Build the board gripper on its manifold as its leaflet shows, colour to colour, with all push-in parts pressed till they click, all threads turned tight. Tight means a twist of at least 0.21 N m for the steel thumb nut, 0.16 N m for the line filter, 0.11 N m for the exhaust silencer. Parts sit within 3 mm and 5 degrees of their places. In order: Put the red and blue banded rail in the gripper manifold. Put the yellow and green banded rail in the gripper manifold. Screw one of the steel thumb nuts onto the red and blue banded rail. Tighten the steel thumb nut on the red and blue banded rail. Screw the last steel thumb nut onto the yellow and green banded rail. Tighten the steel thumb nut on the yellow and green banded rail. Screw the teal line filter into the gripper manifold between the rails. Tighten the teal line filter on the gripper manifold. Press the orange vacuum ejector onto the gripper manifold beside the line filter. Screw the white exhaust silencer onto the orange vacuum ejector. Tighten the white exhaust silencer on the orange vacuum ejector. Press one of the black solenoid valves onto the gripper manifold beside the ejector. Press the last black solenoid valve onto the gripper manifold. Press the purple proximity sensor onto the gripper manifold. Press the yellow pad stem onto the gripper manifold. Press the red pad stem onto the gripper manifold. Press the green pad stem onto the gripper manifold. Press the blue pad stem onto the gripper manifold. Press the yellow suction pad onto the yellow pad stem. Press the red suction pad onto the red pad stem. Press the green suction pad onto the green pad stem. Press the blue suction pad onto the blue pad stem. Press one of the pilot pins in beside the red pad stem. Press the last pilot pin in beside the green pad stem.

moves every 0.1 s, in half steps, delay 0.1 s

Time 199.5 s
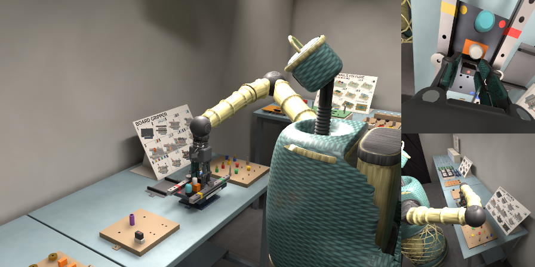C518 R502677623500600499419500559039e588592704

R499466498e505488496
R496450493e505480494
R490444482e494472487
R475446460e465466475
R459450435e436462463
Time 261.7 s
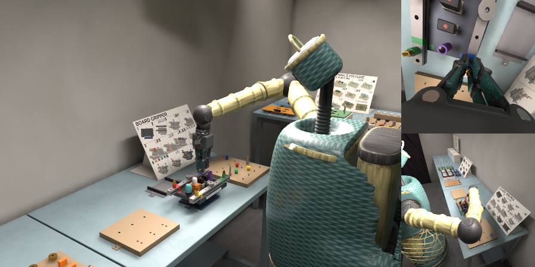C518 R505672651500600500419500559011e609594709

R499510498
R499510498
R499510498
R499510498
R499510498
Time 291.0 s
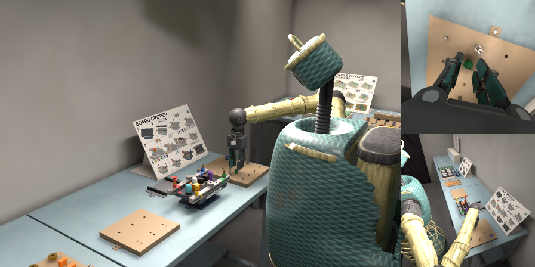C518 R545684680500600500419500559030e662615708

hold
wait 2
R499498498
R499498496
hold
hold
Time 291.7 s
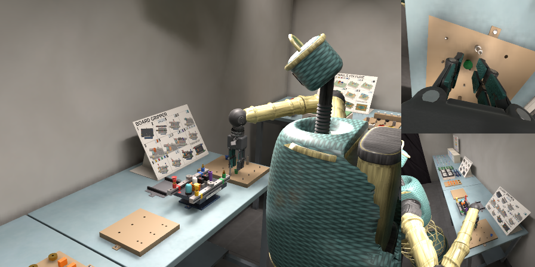C518 R545684679500600500419500559030e662615708

hold
R500510500
R500522500
R499524498
R499520498
R499510498
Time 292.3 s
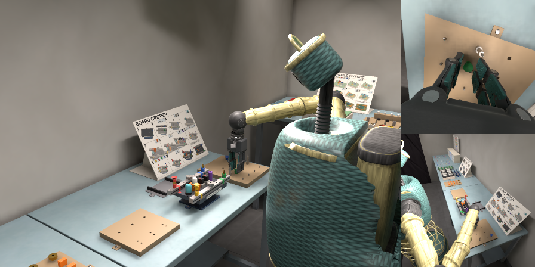C518 R545688679500600500419500559030e661616708

hold
hold
R500500500500500500470
hold
hold
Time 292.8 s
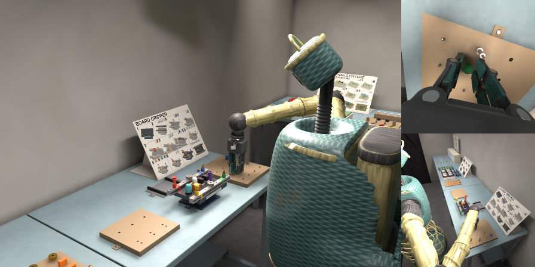C518 R545689680500600500419500559021e661616708

hold
hold
hold
R499484498e504508501
R499466498e508502500
R499456498
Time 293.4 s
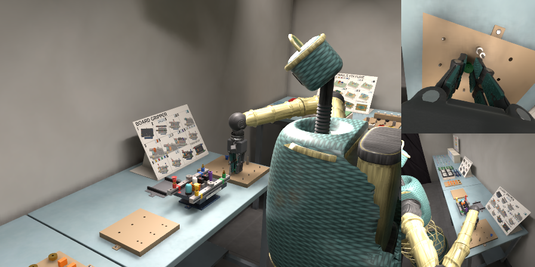C518 R545688679500600500419500559017e661617708

R497448497
R493436483
R486426467
R476428443
R470438423
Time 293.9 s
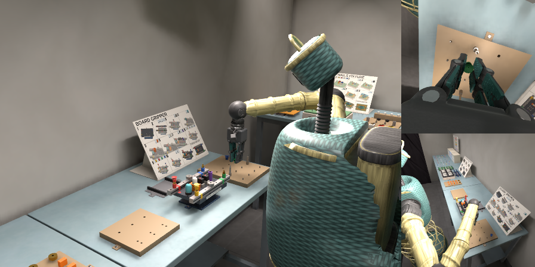C518 R544672676500600500419500559017e660611708

R467452412e432446504
R463464407e426446504
R462476405e416444499
R461484401e413444495
R463496407e412452494
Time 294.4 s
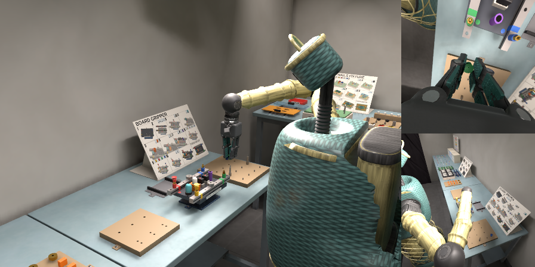C518 R534660652500600501419500559017e641595708

R468508418e418462492
R479520446
R490526476
R498518492
hold
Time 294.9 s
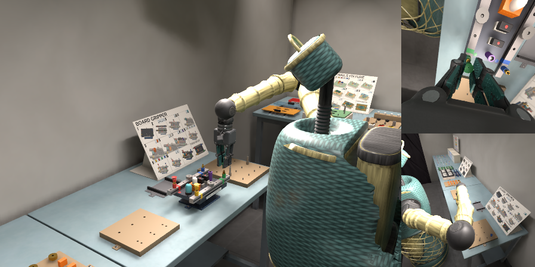C518 R527662635500600500419500559017e622587707

hold
hold
R500502500
R500504500
R499506498
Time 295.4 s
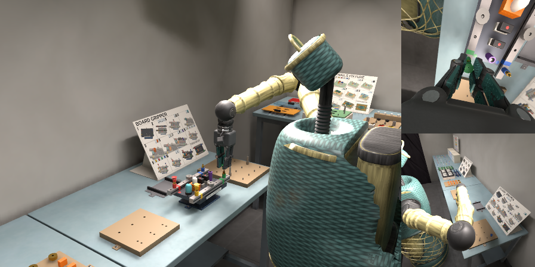C518 R527663635500600500419500559017e622587707

R499508498
R499510498
R500512500
R500514500
R499512498
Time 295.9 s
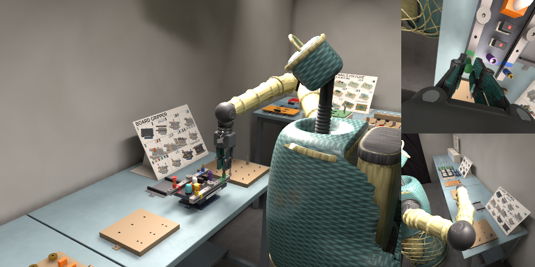C518 R527666635500600500419500559017e621588707

R499512498
R499516498
R500520500
R500524500
R498500501
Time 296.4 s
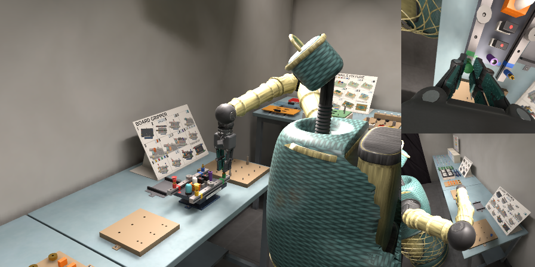C518 R527667635500600500419500559017e621588707

hold
hold
hold
hold
hold
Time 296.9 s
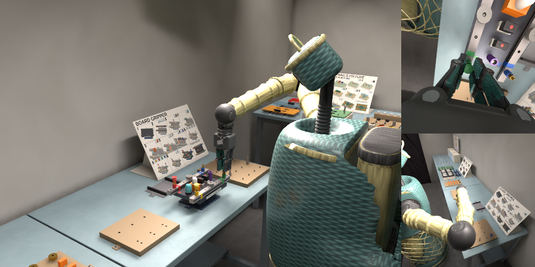C518 R527667635500600499419500559017e621588707

R499498498
R499496498
hold
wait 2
R499498498501500502513
hold
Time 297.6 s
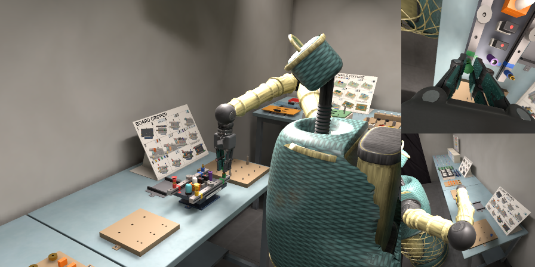C518 R527667635500600500419500559017e621588707

hold
hold
R500502500
hold
hold
hold
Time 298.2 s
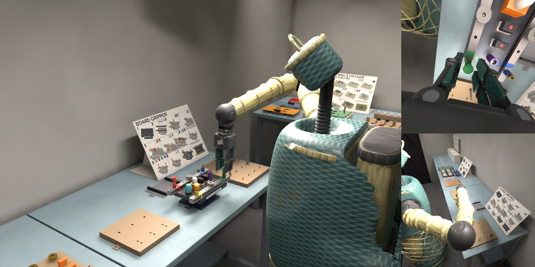C518 R527667635499600500419499559030e622588707

R499482504499500498500
R501468516
R503468545
R507476575e559528507
R511492595e566540509
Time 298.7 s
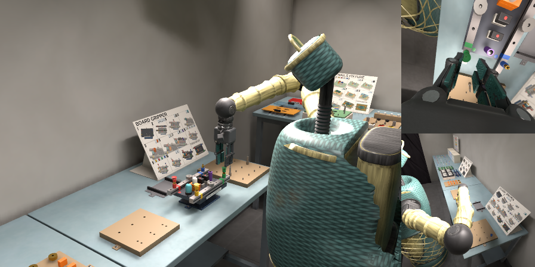C518 R528661642500600499419500559030e627588707

R510504601e563542508
R510510600502500499500e558540505
R510516600e549540504
R508520602e547536502
R510522601e542534502
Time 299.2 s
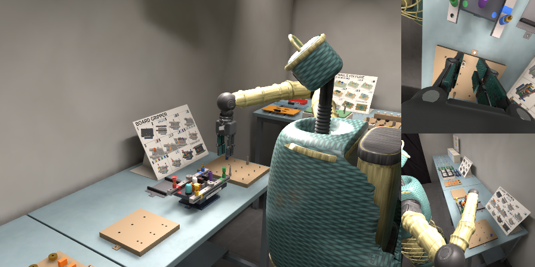C518 R531663669500600499419501559030e644599709

R510524600e534532500
R509526598e534530500
R509530598
R509532598
R507534598
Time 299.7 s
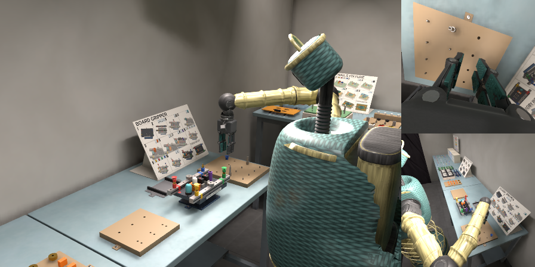C518 R534670697500600499419501559030e653608709

R507536596
R509538589
R508540579e507520502
R504536555
R502530533
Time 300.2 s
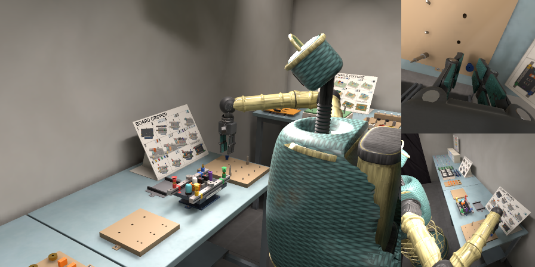C518 R537680721500600499419501559030e656612709

R500516513
hold
R499498498
hold
R499502498
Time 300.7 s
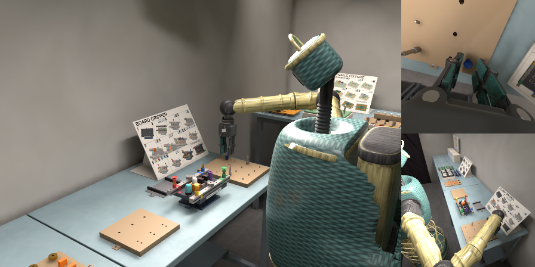C518 R537683724500600500419500559030e656614709

R499512498
R499524498
R499528498
R499524498
R499514498
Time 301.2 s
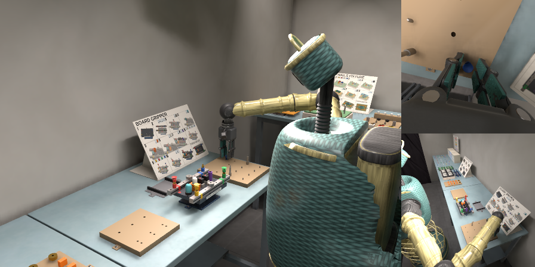C518 R537689724500600499419500559030e655614709

hold
hold
R500498500502500499470
hold
R499498498
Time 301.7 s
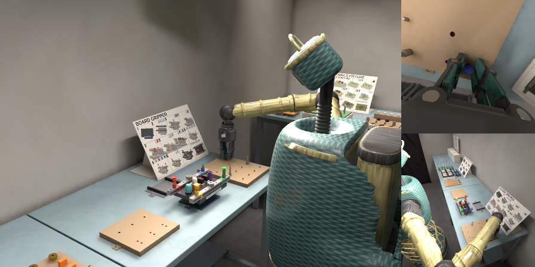C518 R537690724500600500419500559018e655615710

hold
hold
hold
R497482490
R491464478
R480450454
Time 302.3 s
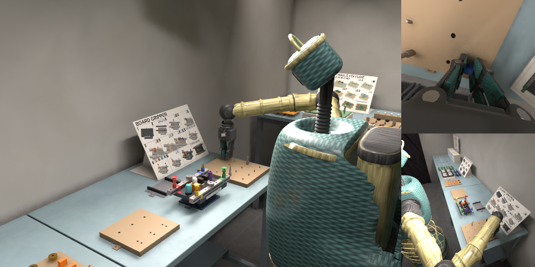C518 R536687723500600500419500559017e655614710

R470446430500500500500e480482502
R461448416
R460456410
R459458408
R458460406
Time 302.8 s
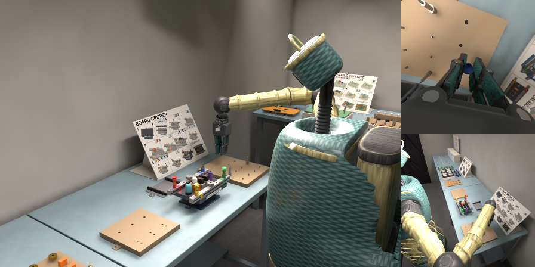C518 R527674702500600501419499559017e648607710

R458462406e448468501
R458466404
R458470404
R457472402
R457474400e431464492
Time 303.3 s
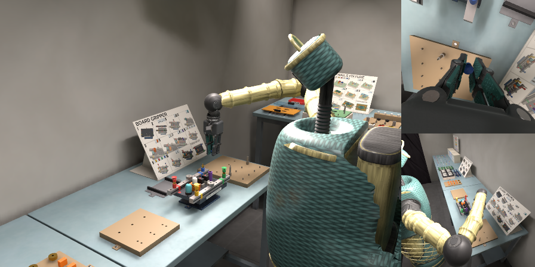C518 R516665676500600501419500559017e633596710

R458478404e428468491
R460488412e429470488
R465498421
R478512448
R489520476
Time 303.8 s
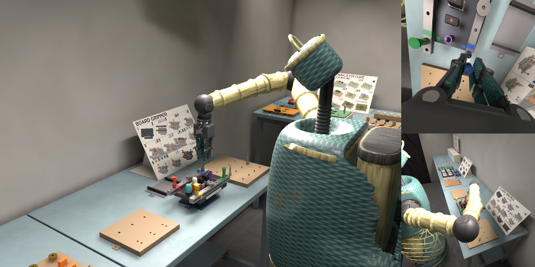C518 R505662653500600501419500559017e613587706

R496516495
hold
hold
R501498497
hold
